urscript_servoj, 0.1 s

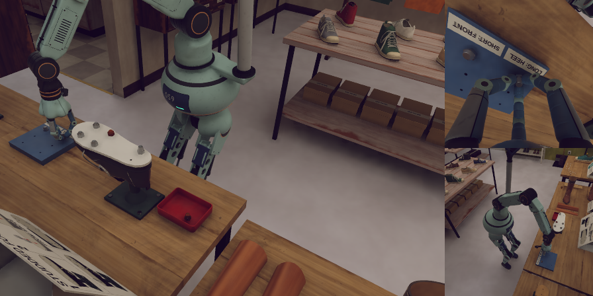R joints 11 43 96 3 34 -112, 500 -103 820, 0 0 -100, -14 99 0, 10, tips 0 -13 146, 12 7 146, -10 6 146. Torso joints 283. Base. Camera 946 901 1561, -64 -47 -61, -63 77 6
servoj([0.1946, 0.7485, 1.6827, 0.0531, 0.5862, -1.9481])
rq_move(238)
set_thumb([0.000, -0.013, 0.146])
set_index([0.012, 0.007, 0.146])
set_middle([-0.010, 0.006, 0.146])
set_torso([0.283])
set_base([0.000, 0.000, 0.0000])

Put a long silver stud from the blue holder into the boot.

servoj([0.1954, 0.7178, 1.6879, 0.0514, 0.6120, -1.9467])
rq_move(255)
set_thumb([0.000, -0.006, 0.143])
set_index([0.002, 0.001, 0.141])
set_middle([-0.001, 0.000, 0.141])
